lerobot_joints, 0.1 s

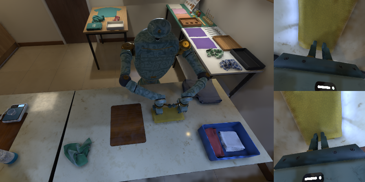R joints 94 12 -102 77 112 -90 3, 539 -33 35, 0 0 -100, 100 1 0, 11. L joints 72 31 -69 90 103 -115 2, 538 161 37, 0 0 -100, -100 0 0, 19. Torso joints 241. Base. Camera 1018 -240 981, -61 5 -79, 9 100 -1
{"right_j1.pos": 94.2, "right_j2.pos": 11.6, "right_j3.pos": -101.9, "right_j4.pos": 77.0, "right_j5.pos": 111.6, "right_j6.pos": -89.7, "right_j7.pos": 2.7, "right_grip.pos": 10, "left_j1.pos": 72.4, "left_j2.pos": 30.5, "left_j3.pos": -69.2, "left_j4.pos": 89.6, "left_j5.pos": 103.1, "left_j6.pos": -115.5, "left_j7.pos": 2.0, "left_grip.pos": 17, "t1.pos": 241.1, "forward.pos": 0.0, "left.pos": 0.0, "turn_left.pos": 0.0}

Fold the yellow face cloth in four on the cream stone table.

{"right_j1.pos": 94.0, "right_j2.pos": 9.0, "right_j3.pos": -100.0, "right_j4.pos": 67.8, "right_j5.pos": 115.4, "right_j6.pos": -92.6, "right_j7.pos": -3.4, "right_grip.pos": 24, "left_j1.pos": 74.9, "left_j2.pos": 28.1, "left_j3.pos": -68.5, "left_j4.pos": 81.7, "left_j5.pos": 105.8, "left_j6.pos": -117.1, "left_j7.pos": -2.3, "left_grip.pos": 24, "t1.pos": 241.1, "forward.pos": 0.1, "left.pos": 0.0, "turn_left.pos": 0.0}
